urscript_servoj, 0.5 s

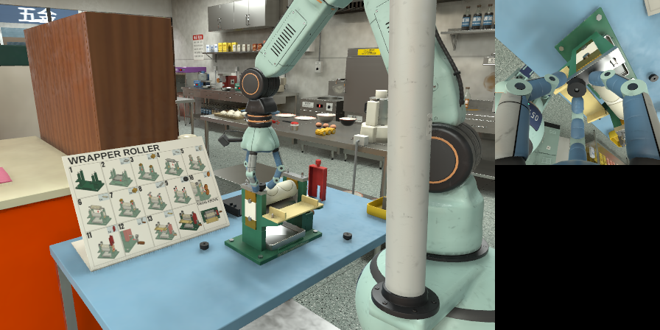R joints -11 12 121 -2 41 79, 384 76 198, 0 -1 -100, 40 -91 0, 34, tips 0 -24 147, 22 13 147, -22 13 147. Torso joints 310. Base. Camera -286 672 501, 74 -61 -27, -64 -77 0
servoj([-0.1996, 0.2156, 2.1198, -0.0360, 0.7243, 1.3805])
rq_move(194)
set_thumb([0.000, -0.024, 0.147])
set_index([0.022, 0.013, 0.147])
set_middle([-0.022, 0.013, 0.147])
set_torso([0.310])
set_base([0.000, 0.000, 0.0000])

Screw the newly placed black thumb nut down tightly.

servoj([-0.1995, 0.2155, 2.1198, -0.0360, 0.7243, 1.3717])
rq_move(214)
set_thumb([0.000, -0.019, 0.147])
set_index([0.018, 0.010, 0.147])
set_middle([-0.017, 0.010, 0.147])
